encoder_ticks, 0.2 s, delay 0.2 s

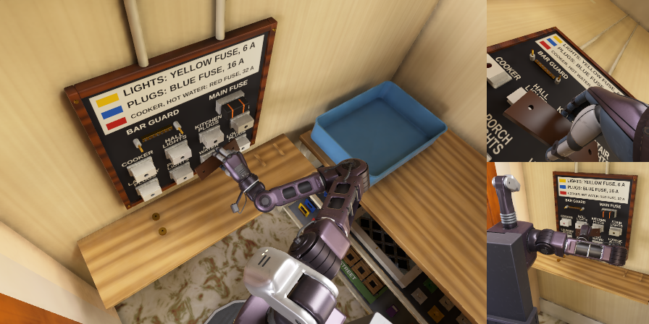R joints 23 81 -55 139 128 69 -75, 466 -275 1097, 92 -15 -37, 38 4 93, 43, tips 12 -5 104, 19 50 106, 4 51 105, -9 36 47, -18 35 43. Torso joints 698. Base. Camera 95 136 1906, 31 -46 -83, -76 -65 8
2313,2969,1424,3627,3503,2835,1199,43,12,-5,104,19,50,106,4,51,105,-9,36,47,-18,35,43,698,0,0,2048

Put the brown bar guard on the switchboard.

2376,2603,1504,3551,3363,2836,936,28,13,21,106,17,36,100,4,39,99,-9,36,47,-18,35,43,700,0,0,2048
